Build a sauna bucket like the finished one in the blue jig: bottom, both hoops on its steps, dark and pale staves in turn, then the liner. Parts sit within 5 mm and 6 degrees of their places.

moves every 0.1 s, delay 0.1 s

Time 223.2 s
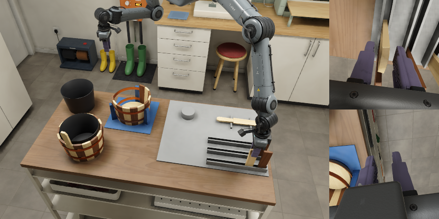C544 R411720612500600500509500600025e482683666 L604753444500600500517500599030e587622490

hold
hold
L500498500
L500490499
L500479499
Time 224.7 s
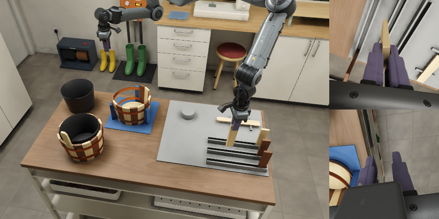C544 R411720612500600500509500600025e481683666 L576726460500600500490500599010e605600500

L455493527500488500500
L455492527500489500500
L455492527500489500500
L455493527501488501500
L456493527501488501500
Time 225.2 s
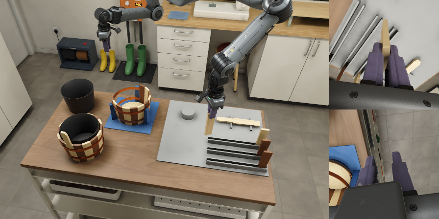C544 R411720612500600500509500600025e481683666 L551722474500600499468501595010e601602496

L456492527500489500500
L455492526500489500500
L455492526500488500500e468509481
L455492527500488500500
L455492526500489500500
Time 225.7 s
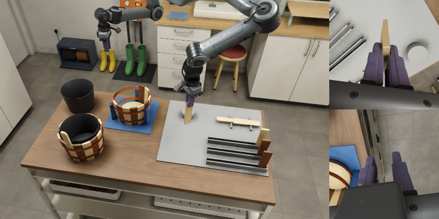C544 R411720612500600500509500600025e481683666 L526718489500600500448500585010e588608487

L456493527501489500500
L456493527501488500500
L455493526500488500500
L455494527500488500500e445508492
L455495527500488500500
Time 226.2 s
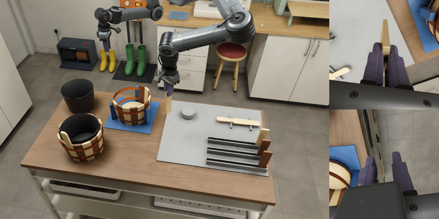C544 R411720612500600500509500600025e481683666 L501713503500600500431500572010e564615479

L455496527500489500500e442503499
L455497528500489500500e440499503
L455498526500488500500e439492507
L455499526500488500500e443495511
L455500527500488500500e446496515
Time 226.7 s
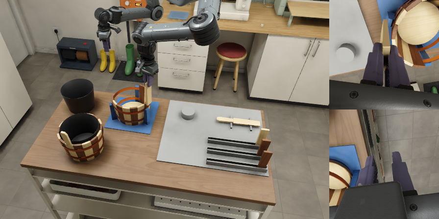C544 R411720612500600500509500600025e481683666 L476711518500600500417500555010e531615479

L455500528501489500500e448495519
L454499526500489501500e452498522
L455500526500488500500e456504525
L456500528500489500500e458503528
L455500528500489501500e458496531
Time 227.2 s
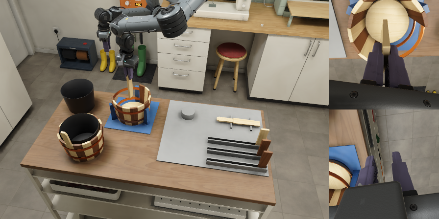C544 R411720612500600500509500600025e481683666 L451712532501600500407501535010e503614490

L457500525500489501500e463495531
L466499519500491500500e473499526
L477499513500494500500
L489500507
hold
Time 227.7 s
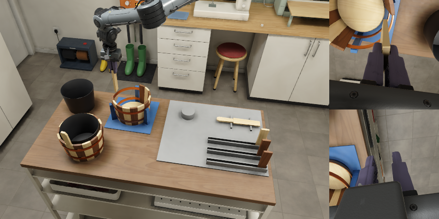C544 R411720612500600500509500600025e481683666 L430711544500600500402500518010e485614505

L500500500
hold
L499503500500500499500
L494516501499500495500
L489530502498500491500
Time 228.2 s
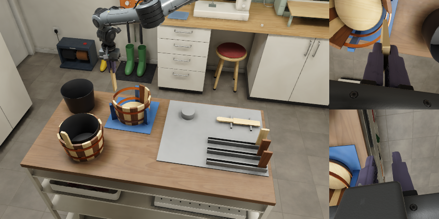C544 R411720612500600500509500600025e482683666 L429712544501600500402501518010e484614506

L492539501
L498542498499500498500
L503543496
L501540497
L500533497
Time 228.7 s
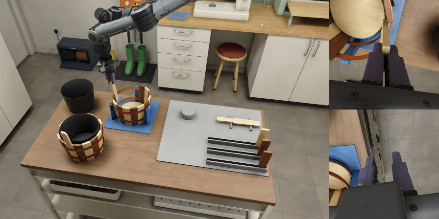C544 R411720612500600500509500600025e481683666 L427733544510599498402510518010e477626520

L499526498
L499520498
L499516499
L500515499
L500515500
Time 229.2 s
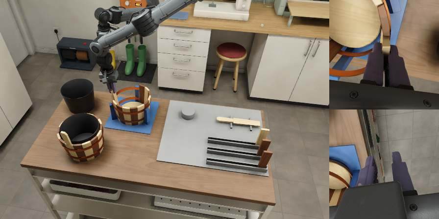C544 R411720612500600500509500600025e481683666 L426747543510600498402510518010e477634527

L501514500
L501512500
L501507499
hold
hold
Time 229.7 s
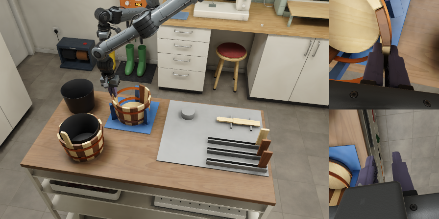C544 R411720612500600500509500600025e481683666 L427753543510600498402510518010e477639532

hold
hold
L500500500500500500520
hold
hold
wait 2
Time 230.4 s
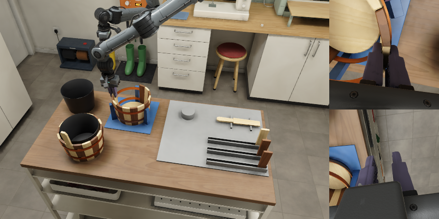C544 R411720612500600500509500600025e482683666 L427753543509600498402510518018e477639531

hold
L499495500
L498485500
L505476497500502500500
L519473491500505500500e510476459
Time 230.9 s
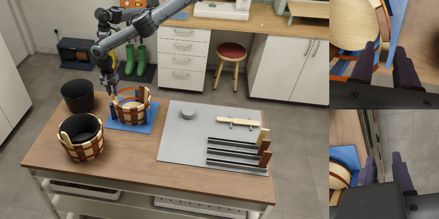C544 R411720612500600500509500600025e482683666 L427749543509600498402509519030e477637529

L532478484500508501500
L543489480500510501500
L548497479501511500500
L550500479501512500500
L549500478500511500500
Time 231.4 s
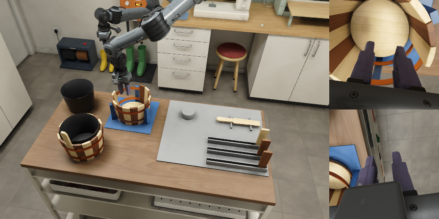C544 R411720612500600500509500600025e482683666 L447741533507600497407508535030e489627505

L550500478500511500500
L549500478501511500500e535488471
L549500478501511500500e540492473
L549501478501511500500e547498475
L550501478500511500500e553501478
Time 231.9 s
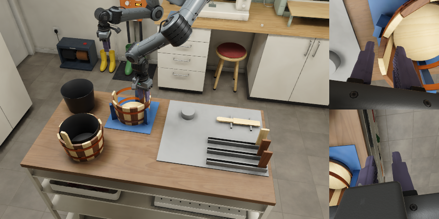C544 R411720612500600500509500600025e482683666 L475741522506600496416507554030e509622488

L549500478500511501500e556499481
L548500478501511501500e559498485
L549500478501511500500e562499490
L549500478500511500500e564498495
L549501478500511500500e561494499
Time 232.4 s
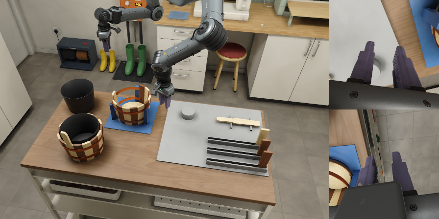C544 R411720612500600500509500600025e482683666 L502741510504600496430506571030e541622479

L549501478501511501500e560491504
L548500478501511501500e558489508
L549500478500512500500
L549500478500512500500
L549500478501511500500
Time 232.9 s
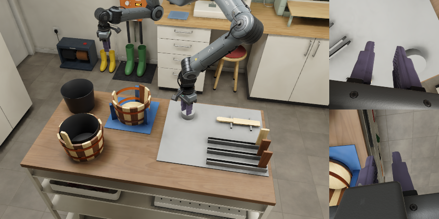C544 R411720612500600500509500600025e482683666 L530741498503600496446505584030e573617482

L549500478501511500500
L549500478500511501500
L549500478500511501500
L550500478501512500500
L549500478501512500500
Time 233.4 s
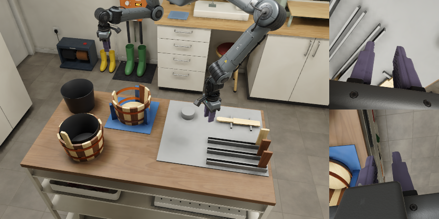C544 R411720612500600500509500600025e482683666 L557741486501600497465503594030e595608492

L549500478500511500500
L549500478500511500500
L548500478501511500500
L549500478501511500500
L549500478500511500500
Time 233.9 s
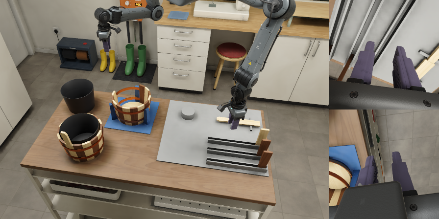C544 R411720612500600500509500600025e482683666 L584741474500600498486502599030e604603499

L549500479500511500500
L549500478501511500500
L549502478501511500500
L548505478500511500500
L539511483500510500500
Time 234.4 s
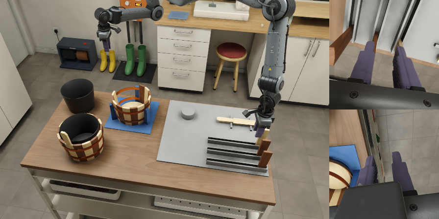C544 R411720612500600500509500600025e482683666 L612742462500600500507500600030e604604498

L524521489500507499500e481528489
L510526495e484530493
L503523501e490524498
L500515500500500500500e494516500
hold
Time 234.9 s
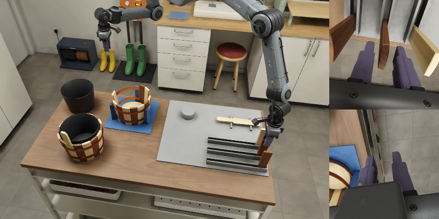C544 R411720612500600500509500600025e482683666 L621752459500600500516500599030e596617494

L500501500
hold
hold
L500500500500500500479
hold
hold
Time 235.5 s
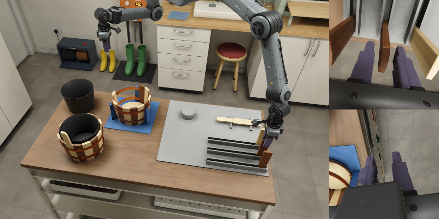C544 R411720612500600500509500600025e481683666 L621753458500600500516500599030e595619494

hold
hold
L500500500500500500497
L500495500
L500484499
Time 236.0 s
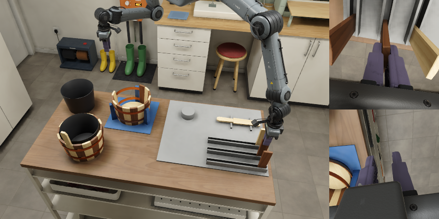C544 R411720612500600500509500600025e481683666 L621753459500600500516500599010e595619494

L499470499499499500500
L495457502500498500500
L485456508500496500500
L470464516500494500500
L459475522501492500500
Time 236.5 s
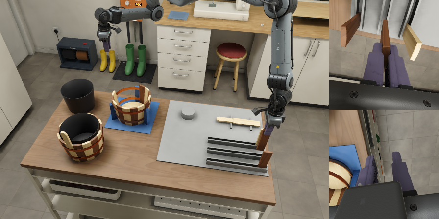C544 R412720612500600500509500600025e482683666 L616734461500600499511501599010e605601499

L454483524501491501500
L452489524500492501500
L452492525500492500500
L451492525501491500500e503500503
L452492525501491500500e502502502
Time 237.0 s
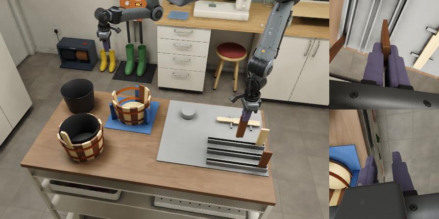C544 R411720612500600500509500600025e481683666 L590726474500600500495500600010e610591505

L452493525500492500500e500504499
L453493526500492500500e496507495
L452492524500491501500
L452493525501492501500
L452493524500492500500
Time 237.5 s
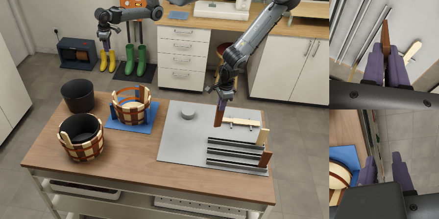C544 R411720612500600500509500600025e482683666 L564722487500600500479500598010e609593504

L451493525500491500500
L452492525500491500500
L452492525501492500500
L452493525501492500500
L452493525500491500500
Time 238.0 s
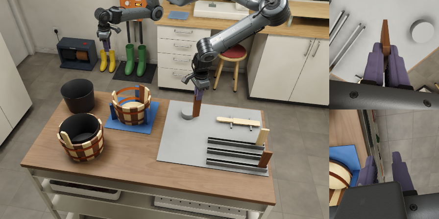C544 R411720612500600500509500600025e481683666 L537717501500600500464500593010e599604494

L452493524500491500500
L452492525500491500500e450526480
L452492525500491500500e444523482
L452493524500492500500e440520486
L452495525500491500500e435513488
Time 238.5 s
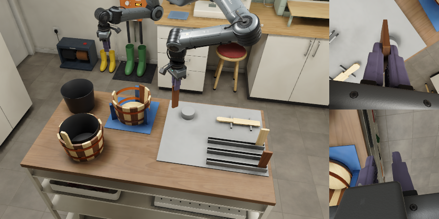C544 R411720612500600500509500600025e481683666 L510713514500600500449500586010e574618483

L451496526500491500500e429503491
L452497525500492500500e427492495
L452497525500491500500e427485501
L452498525501491500500e429482508
L451499526501492500500e432481514
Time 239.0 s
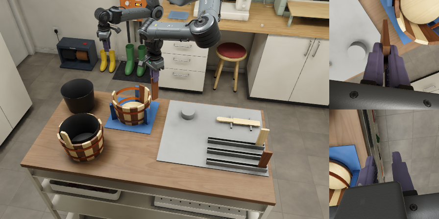C544 R411720612500600500509500600025e481683666 L483711528500600500436500577010e535618479

L451500525500492500500e440490519
L451500525500491500500e448498523
L453500526500491500500e450493526
L452499526500492501500e454492528
L451499525500492501500
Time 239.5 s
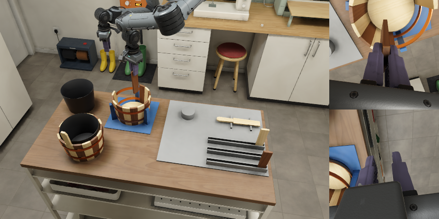C544 R411720612500600500509500600025e481683666 L456711541501600500424501565010e502612490

L452500525500492500500
L458500522500493500500
L469500516500494500500
L482500509
L493500504500499501500
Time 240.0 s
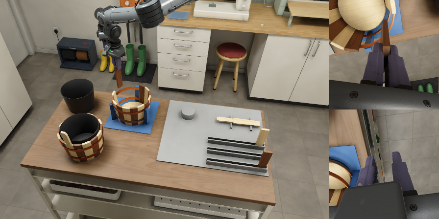C544 R411720612500600500509500600025e481683666 L434711552501600500416501555010e484614506

hold
L500500499
hold
L497508501499500498500
L492523505496500494500
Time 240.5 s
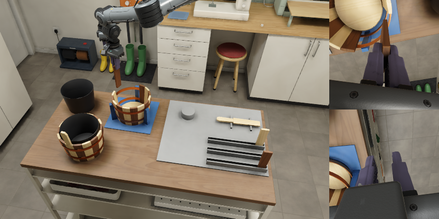C544 R411720612500600500509500600025e482683666 L433712552500600500416501554010e483614507

L492536506495500493500
L496541502
L500542496
L500542495
L499537497
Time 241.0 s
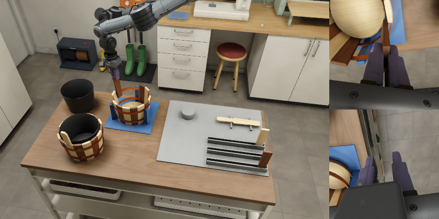C544 R411720612500600500509500600025e482683666 L431732553508600495416509554010e477624520

L499529499
L498522499
L498518500
L499516500
L501515499
